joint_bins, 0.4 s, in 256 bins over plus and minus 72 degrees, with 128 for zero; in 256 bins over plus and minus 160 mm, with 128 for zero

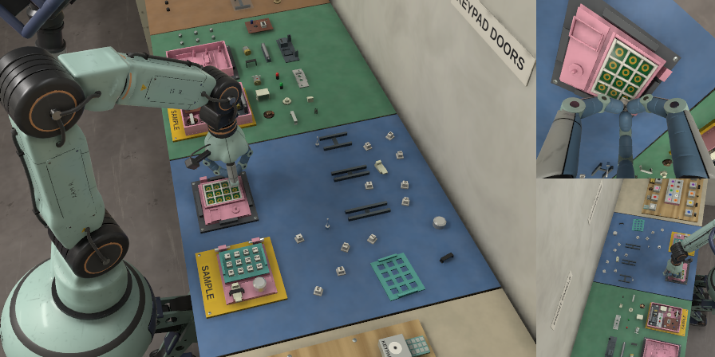R joints -27 -15 129 -7 52 -59, 289 130 33, 1 2 -100, 0 100 2, 7, tips 0 -12 133, 9 5 133, -10 6 133. Torso joints 25. Base. Camera 239 -706 936, 10 66 -74, 97 -22 -6

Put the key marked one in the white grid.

128 128 130 128 124 128 0 128 128 128 128 128 128 128 128 128 128 128 128 128
